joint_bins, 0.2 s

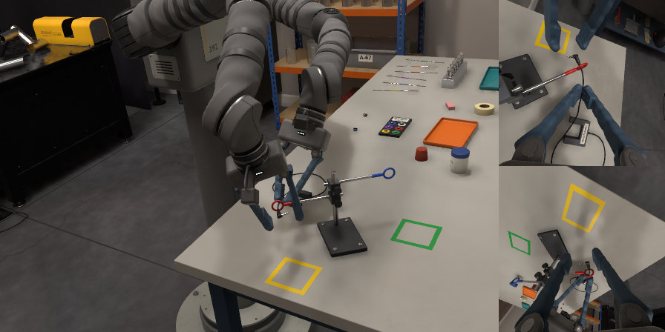R joints 111 -3 127 84 47 90 -46, 548 -426 86, 7 32 -94, -78 -58 -25, 44. L joints 79 -16 -92 54 -97 62 -33, 495 -339 60, -8 -59 -81, -98 -11 18, 1. Camera 1012 -1060 617, -56 68 -47, 80 58 -12

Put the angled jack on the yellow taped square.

131 114 127 156 165 107 118 90 128 128 128 128 128 128 128 0
